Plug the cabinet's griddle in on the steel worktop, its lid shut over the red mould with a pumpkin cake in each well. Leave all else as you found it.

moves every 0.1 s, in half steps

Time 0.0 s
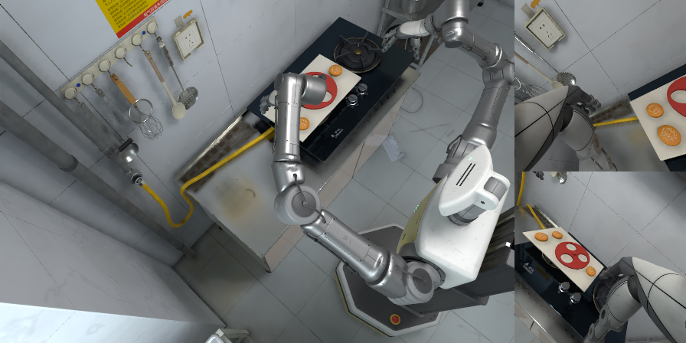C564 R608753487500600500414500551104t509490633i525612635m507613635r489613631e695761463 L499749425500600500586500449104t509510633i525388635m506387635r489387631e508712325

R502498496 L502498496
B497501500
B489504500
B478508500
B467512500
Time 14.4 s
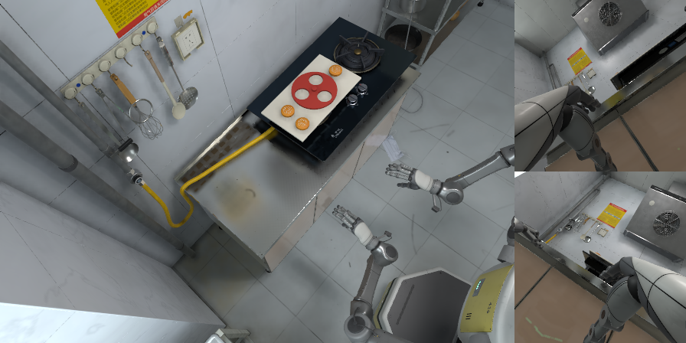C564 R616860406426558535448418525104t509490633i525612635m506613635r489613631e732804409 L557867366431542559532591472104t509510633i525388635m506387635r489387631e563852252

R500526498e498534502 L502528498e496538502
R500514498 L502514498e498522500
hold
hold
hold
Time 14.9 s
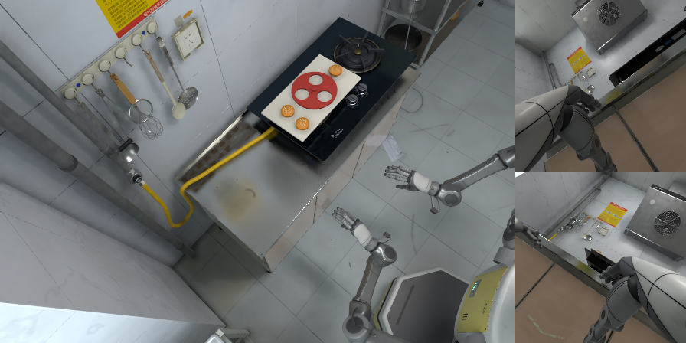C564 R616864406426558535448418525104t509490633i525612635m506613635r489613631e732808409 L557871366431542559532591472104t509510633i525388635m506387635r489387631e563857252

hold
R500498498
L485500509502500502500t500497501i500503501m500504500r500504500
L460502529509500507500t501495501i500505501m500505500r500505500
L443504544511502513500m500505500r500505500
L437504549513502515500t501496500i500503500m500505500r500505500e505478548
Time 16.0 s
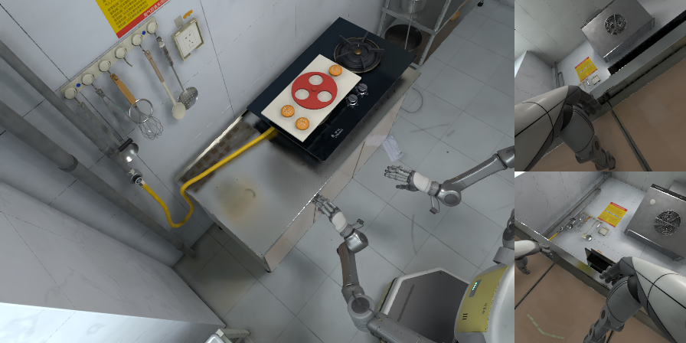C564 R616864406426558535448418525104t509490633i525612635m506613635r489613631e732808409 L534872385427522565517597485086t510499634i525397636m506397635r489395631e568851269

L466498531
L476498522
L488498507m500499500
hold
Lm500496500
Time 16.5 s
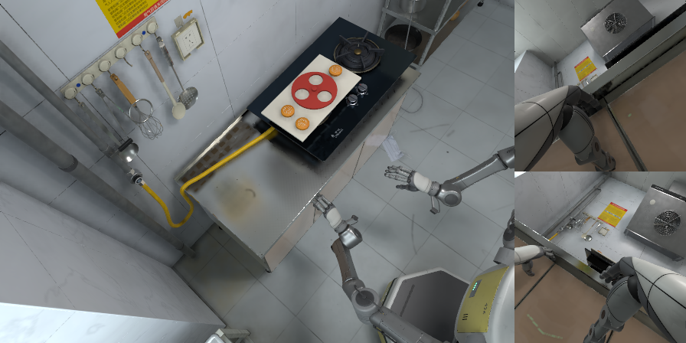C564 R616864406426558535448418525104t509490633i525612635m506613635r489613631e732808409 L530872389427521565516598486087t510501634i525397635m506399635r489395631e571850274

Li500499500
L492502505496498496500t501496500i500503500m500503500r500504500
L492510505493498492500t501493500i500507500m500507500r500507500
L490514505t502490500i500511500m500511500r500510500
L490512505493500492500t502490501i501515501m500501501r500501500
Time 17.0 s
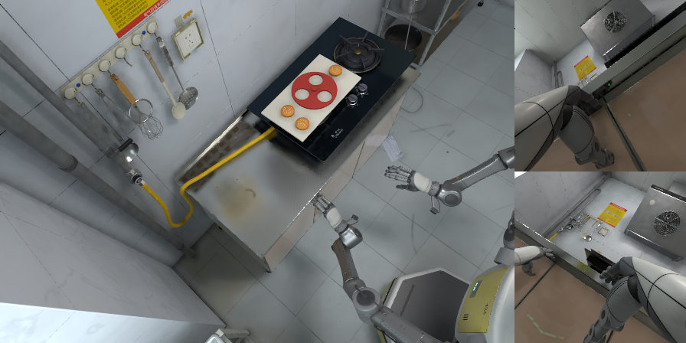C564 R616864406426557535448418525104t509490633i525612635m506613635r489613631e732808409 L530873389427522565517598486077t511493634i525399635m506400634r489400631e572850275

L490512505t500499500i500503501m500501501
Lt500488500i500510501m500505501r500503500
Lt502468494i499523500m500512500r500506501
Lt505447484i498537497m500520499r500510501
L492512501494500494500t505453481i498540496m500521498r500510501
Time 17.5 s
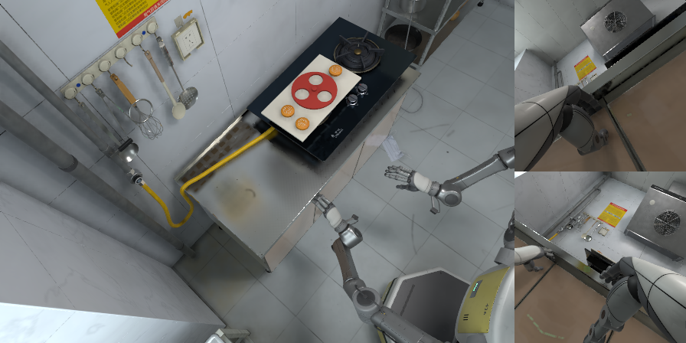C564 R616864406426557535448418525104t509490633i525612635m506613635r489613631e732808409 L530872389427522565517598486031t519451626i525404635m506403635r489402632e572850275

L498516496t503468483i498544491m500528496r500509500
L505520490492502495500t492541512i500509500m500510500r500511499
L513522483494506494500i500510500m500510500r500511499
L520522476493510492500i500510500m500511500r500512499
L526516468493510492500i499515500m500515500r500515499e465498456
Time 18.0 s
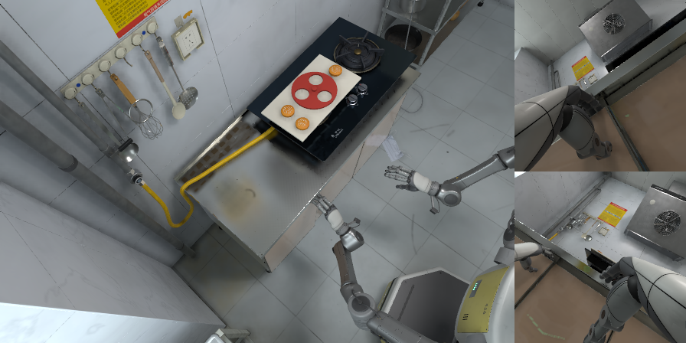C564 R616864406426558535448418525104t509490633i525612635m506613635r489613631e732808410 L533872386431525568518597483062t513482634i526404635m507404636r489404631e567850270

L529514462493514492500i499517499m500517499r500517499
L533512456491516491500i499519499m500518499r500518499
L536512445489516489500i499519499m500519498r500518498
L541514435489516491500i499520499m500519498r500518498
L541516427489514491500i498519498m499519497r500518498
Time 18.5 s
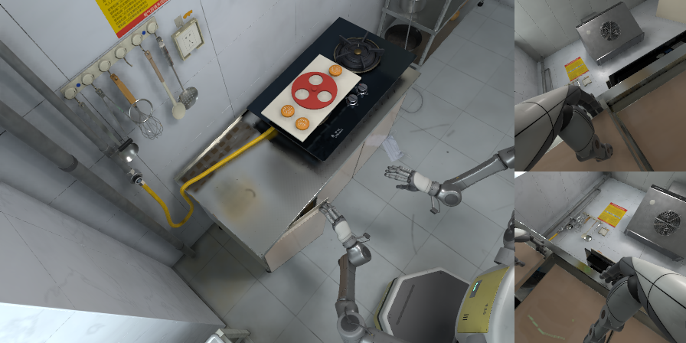C564 R616864406426557535448418525104t509490633i525612635m506613635r489613631e732808409 L542870375441531574519595475060t513485634i526409635m507409637r489409631e555847253

L539516425489514489500i498519498m499519496r500517498e466490424
L532516421487514489500i498519498m499519495e469484426
L528516418485512489500i498519498r500516497e472484422
L526516414485512489500m499518495r500513498e474484418
L522518412485512489500m499518495e476478418
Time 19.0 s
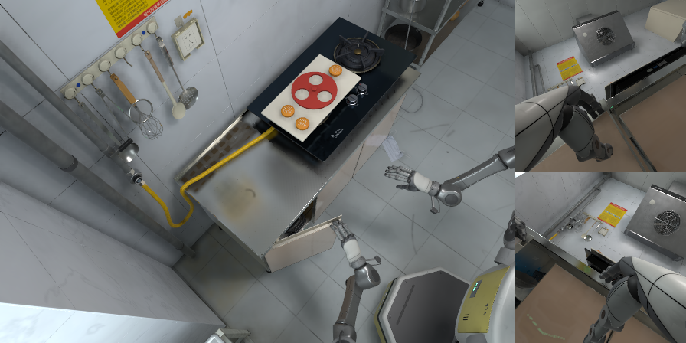C564 R616864406426557535448418525104t509490633i525612635m506613635r489613631e732808409 L553869352454541579520591464055t513485634i526414635m507412636r489416631e546842232

L516518411485510489500i497517498m499517495r500510498e480474417
L511518409485508489500m499517495r500509499e484472417
L507518409485508489500i496516498e488470417
L503516410485506491500i496516498r500493501e492466416
L521502430485496491500r500489502e500486446
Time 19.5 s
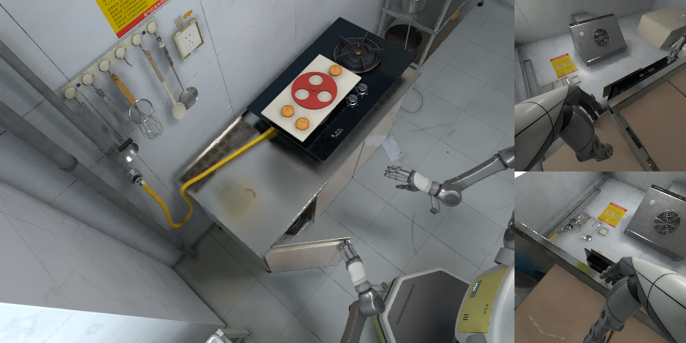C564 R616864406426557535448418525104t509490633i525612635m506613635r489613631e732808409 L558868329463550578521586454053t513485634i525415635m506415634r489421630e542833210

L550482464487484491500r500490501e509520489
L580480500489478493500i499512499r500495501e521558545
L600488527492476497500i500507500m500509498r500498500e537586590
L586496552496474498500i501497501m501502500e551594617
L559496570498472498500i502488502m501494503e559582626
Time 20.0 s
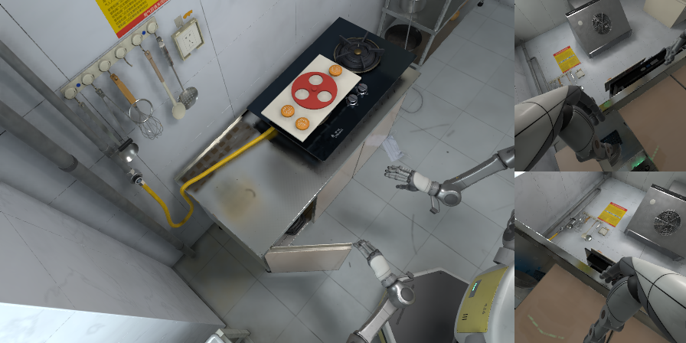C564 R616864406426558535448418525104t509490633i525612635m506613635r489613631e732808409 L577865335450557566535582455042t513485634i523426635m506428632r489413631e549848224

L516498579498472498500i502487501m501487504e550552609
L470500580498474500500i502490500m500488503e532520584
L440500551500478500500m500492501e509498541
L424500508500482500500e492490499
L427500463500486500500e481488459
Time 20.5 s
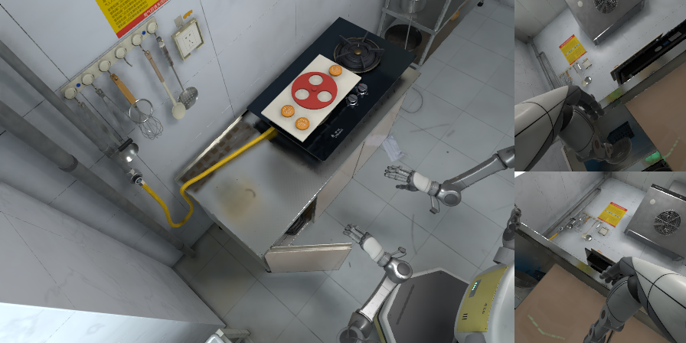C564 R616864406426558535448418525104t509490633i525612635m506613635r489613631e732808409 L564865347438558553544582462055t513485634i525413635m507414635r489413631e555853241

L437498434502490500500e475486434
L444498422502494500500e476482422
L446498420500494502500e478478417
L444500420500494502500e480474417
L448500420500494500500e484474419
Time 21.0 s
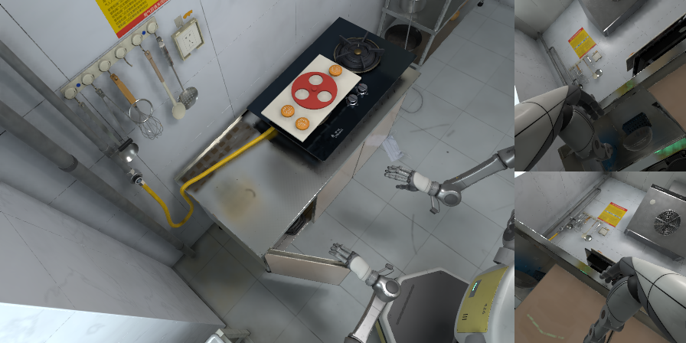C564 R616864406426558535448418525104t509490633i525612635m506613635r489613631e732808409 L549865326435557550546582466055t513485634i525413635m507413635r489413631e549848220

L448498422500494500500e488472419
L448496424500492500500e492468420
R482498479502502502500 L448498424500492500500e494464422
R459498455504504506500 L446500424500494500500e498462422
R443496440505506508500 L444502424500494500500e500460422
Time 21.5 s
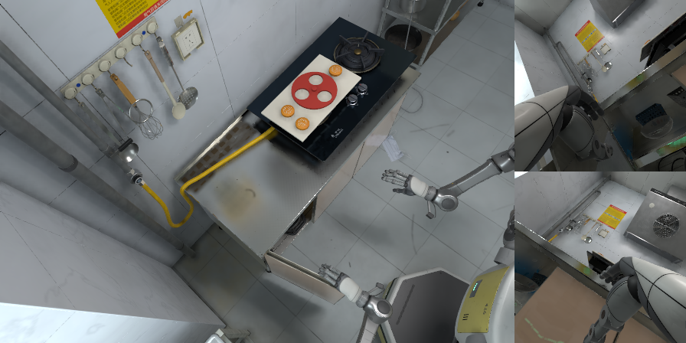C564 R611864400425555538451416525104t509490633i525612635m506613635r489613631e730815410 L536864305433558546548581467055t513485634i525413635m507413635r490414631e547838198

R439496438505506508500 L440504424500492502500e505462427
R441496438505504508500 L445504432502492502500r498499500e508466439
R441496436505504508500 L448506444504490502500r496496500e509476453
R441496438505504508500 L463498455r498499500e507476463
R443496440505504508500 L469494456r499500500e508472465
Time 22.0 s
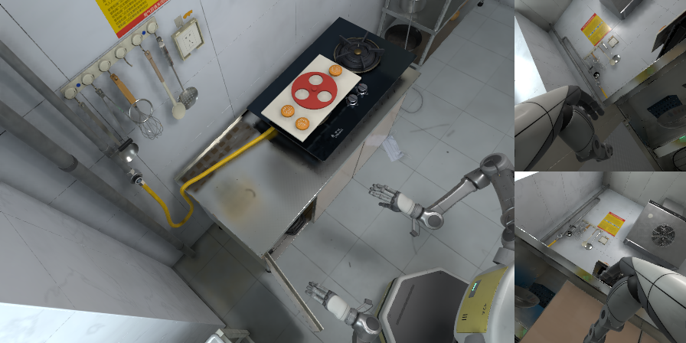C564 R596863385424549543457413524104t509490633i525612635m506613635r489613631e714840406 L524864290431558543549582469055t513485634i525413635m507413635r489412631e549828181

R461496457 L480496469500496500500
R484496479502502502500 L491500487
hold
R502500500 L502498500
hold
hold
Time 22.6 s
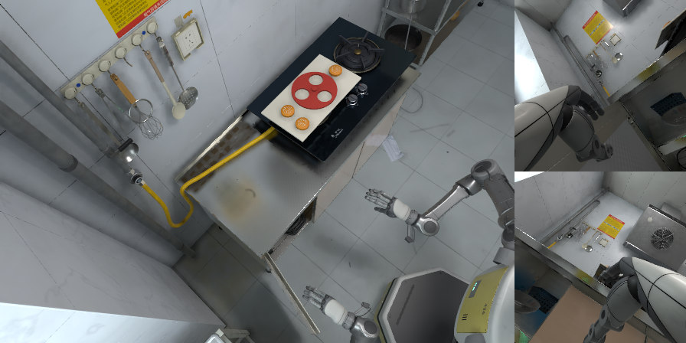C564 R590863380424546545460411523104t509490633i525612635m506613635r489613631e708848403 L521864286430558542550582470055t513485634i525413635m507413635r489413631e550826178

hold
R502500502 L502498502
hold
hold
R476498474502502504500 L518468531498498494500
R452498447504504506500e434558471 L533436562495494488500e472504562
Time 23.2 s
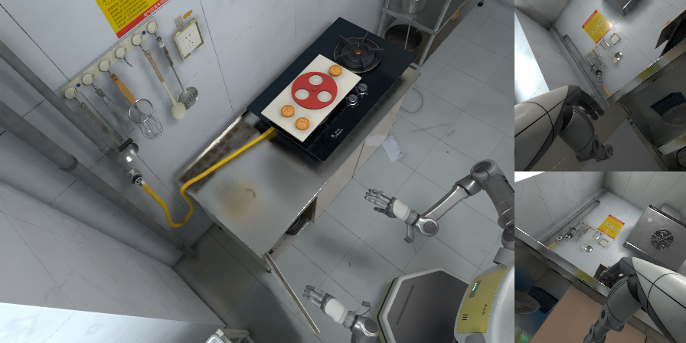C564 R589863378423545546461411522104t509490633i525612635m506613635r489613631e706850402 L523862289431559541551581470055t513485634i525413635m507413635r489413631e549826180

R442498440505504508500e419564464 L539424573493492486500e466502585
R442496440505504508500e419558458 L539424573491492489500e467502597
R443494436505504508500e418554454 L539422573491492489500e470500606
R448496442503504508500e425544455 L539426567493494488500e476494608
R467496464 L525454540495496492500
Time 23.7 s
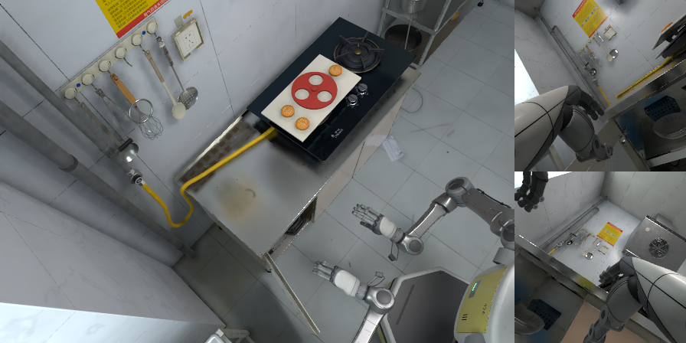C564 R573862362423538551468407520104t509490633i525612635m506613635r489613631e684866390 L533842308436570532563571469055t513485634i525413635m507413635r489413631e540826206

L509484513
L504496500
hold
hold
hold
L500498500
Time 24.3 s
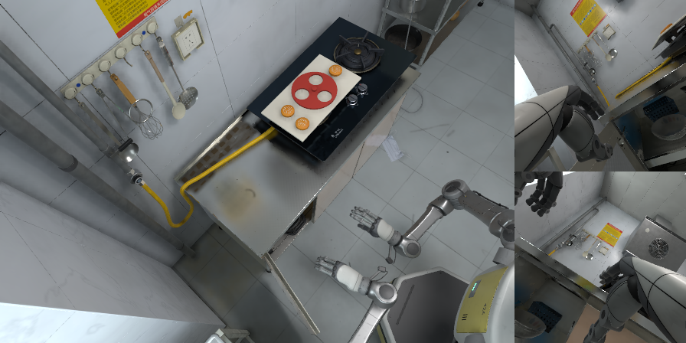C564 R571862360422537551469407521104t509490633i525612635m506613635r489613631e682866389 L534840310437571531564570469055t513485634i525413635m507413635r489413631e540826209

L498498500
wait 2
L502498498
hold
R500500498 L502500500
R500504498 L502504500
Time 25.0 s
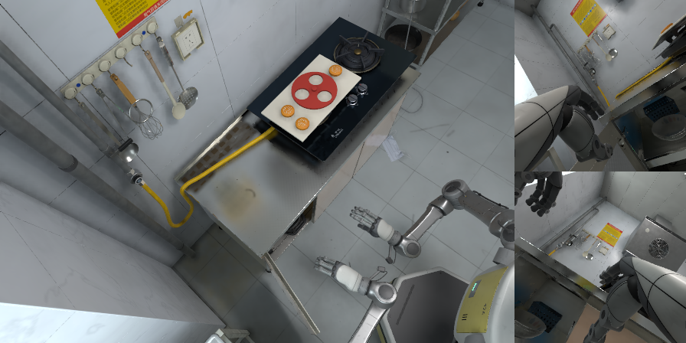C564 R571862360422537551469407521104t509490633i525612635m506613635r489613631e682866389 L534840310437571531564570469055t513485634i525413635m507413635r489413631e540826209

R502512500e498514500 L502510500e500512500
R502518500e498522500 L502518500e498520500
R500524500e498528500 L502524500e500526500
R500528498e498532500 L502528498e500530500
R502536498e498538500 L502536498e500538498
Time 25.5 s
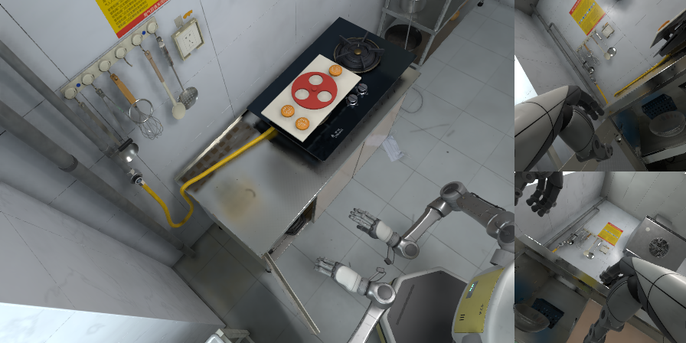C564 R571868360422537551469407521104t509490633i525612635m506613635r489613631e682872389 L534846310437571531564570469055t513485634i525413635m507413635r489413631e540832209

R502540500e500542500 L500542500e500542500
R502546500e502544498 L500546500e502546500
R502550500e502544496 L502548500e502548498
R502546500e500542498 L502546500e502546498
R500540500e498540500 L502542498e500542500
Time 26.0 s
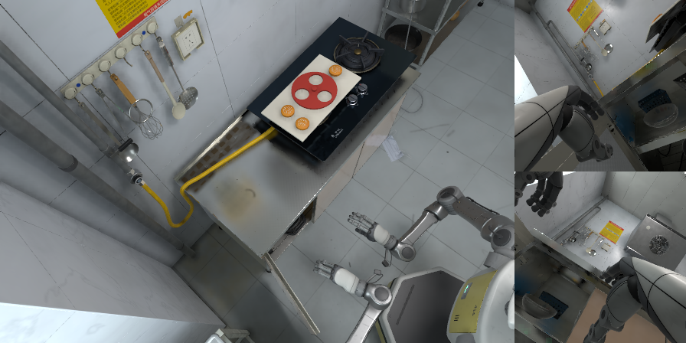C564 R571881360422537551469407521104t509490633i525612635m506613635r489613631e683884388 L534859310437571531564571469055t513485634i525413635m507413635r489413631e540844209

R500538500e498540500 L502538498e500540500
R502538498e498540500 L500536500e500540500
R502538498e500542500 L500538500e500542500
R502540500e500542500 L502542500e500542500
R502542500e500542500 L502542498e500542500
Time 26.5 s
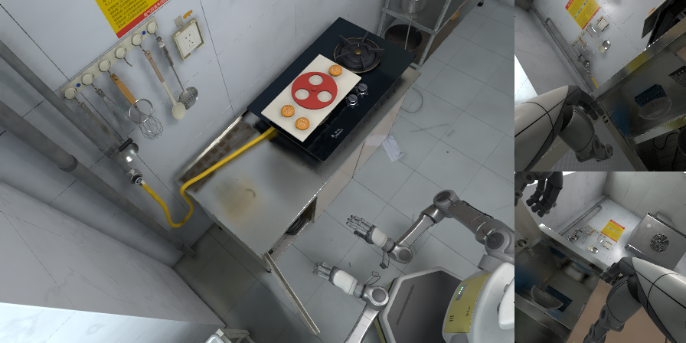C564 R571891360422537551469407521104t509490633i525612635m506613635r489613631e683895388 L534869310437571531564570469055t513485634i525413635m507413635r489413631e540855209

R500538500e498542500 L502538500e500540500
R500540500e498542500 L502540500e500542500
R502540500e498542500 L500540500e500542500
R502540500e500542500 L500540498e500544498
R500538498e498542498 L502538498e500542500
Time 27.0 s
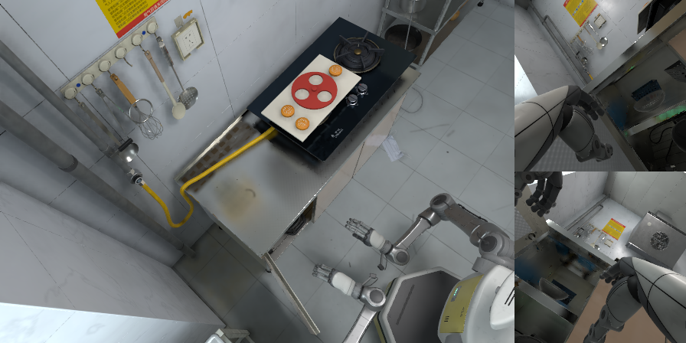C564 R572903360422537551469407521104t509490633i525612635m506613635r489613631e683907389 L534882310437571531564570469055t513485634i525413635m507413635r489413631e540867209

R500538498e498542498 L502538500e500540500
R502538500e498540500 L502538500e500540500
R502542500e500542500 L500542500e500542500
R500540500e500542500 L500542500e500544500
R500538500e498542500 L502538500e500542500
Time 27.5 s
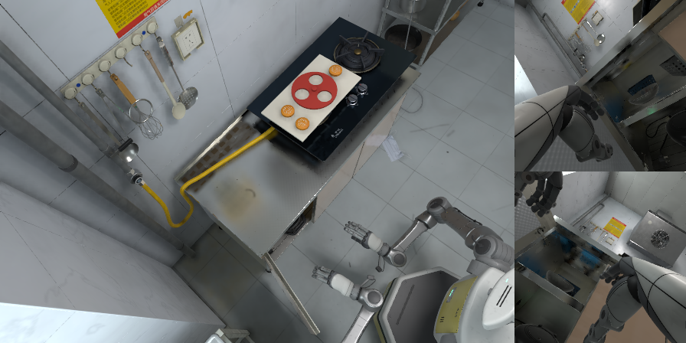C564 R571915360422537551469407521104t509490633i525612635m506613635r489613631e683918388 L534894310437571531564570469055t513485634i525413635m507413635r489413631e540878209

R502540500e498542500 L502540500e500542500
R502540500e500542500 L500540500e500542500
R500542500e500542498 L500540498e500542498
R500540500e498542498 L502538498e500542498
R500540498e498542500 L502540500e500542500
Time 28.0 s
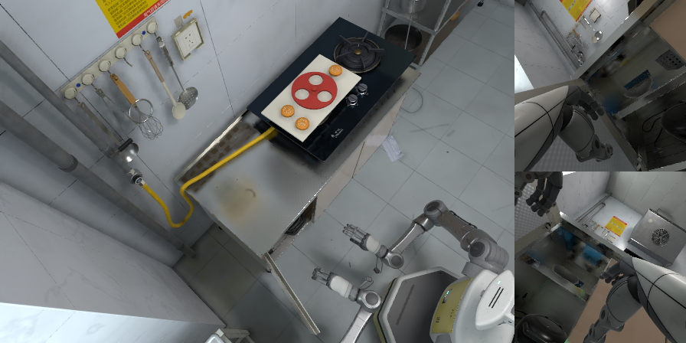C564 R571926360422537551469407521104t509490633i525612635m506613635r489613631e683930388 L534905310437571531564570469055t513485634i525413635m507413635r489413631e540889209

R502538500e498542500 L502538500e500542500
R502542500e500542500 L500542500e500544500
R500542500e500542498 L500542500e500544500
R500538500e498542498 L502538500e500540500
R502538500e500542500 L502538500e500540500
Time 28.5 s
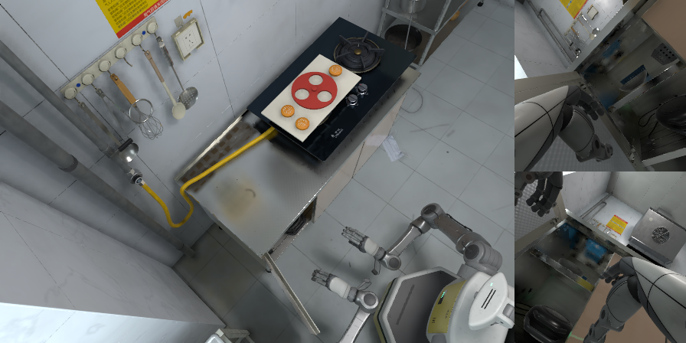C564 R571938360422537551469407521104t509490633i525612635m506613635r489613631e683941388 L534916310437571531564570469055t513485634i525413635m507413635r489413631e540901209

R502540500e500542500 L500542500e500542500
R500542498e498542500 L500542500e500544498
R500540500e498542500 L502538498e500542498
R500538500e500542500 L502538498e500542500
R502540500e500542498 L500540500e500542500
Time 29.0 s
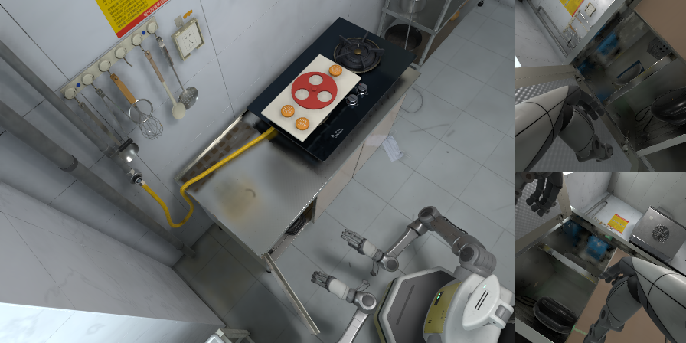C564 R571949360422537551469407520104t509490633i525612635m506613635r489613631e683953389 L534928310437571531564570469055t513485634i525413635m507413635r489413631e540912209

R502540500e500542498 L500540500e500542500
R500538500e498542500 L502538500e500540500
R500532500e496540502 L502534500e498538500
R500526498e496538502 L500526500e498534502
R500520498e498528500 L500520500e498526500
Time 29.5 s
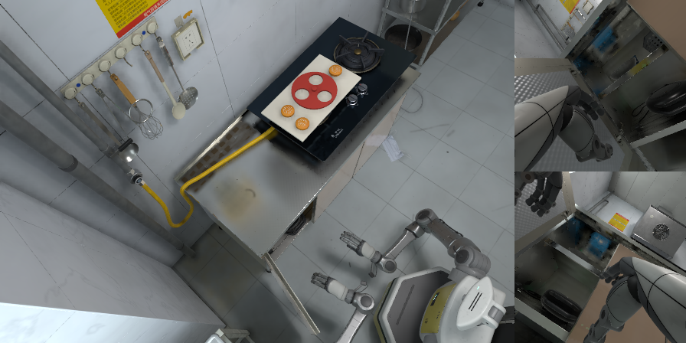C564 R571959360422538551469407521104t509490633i525612635m506613635r489613631e682964389 L534938310437571531564570469055t513485634i525413635m507413635r489413631e540923209

R500514500e500518500 L502514500e500516500
R502508500e500508500 L502506500
hold
R500500500
hold
hold
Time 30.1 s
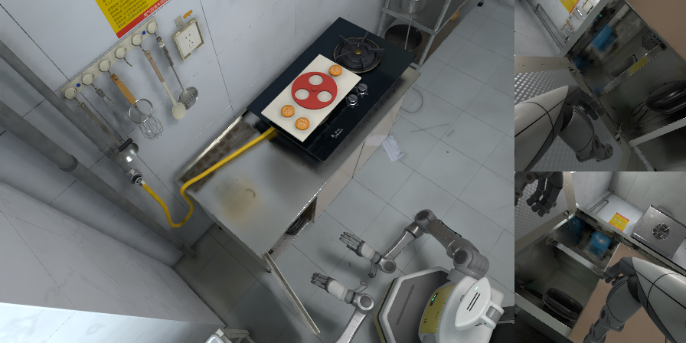C564 R571961360422537551469407521104t509490633i525612635m506613635r489613631e682966389 L534940310437571531564570469055t513485634i525413635m507413635r489413631e539925209

hold
Lt500502500i499498501m500503499
Lt498509501i497490502m499518490r500512497
Lt497517501i494481501m499534471r499533481
Lt496521499i493479498m500534454r500540459
Lt497516498i494486497m502520462r501530448
Lm501506475r502511462
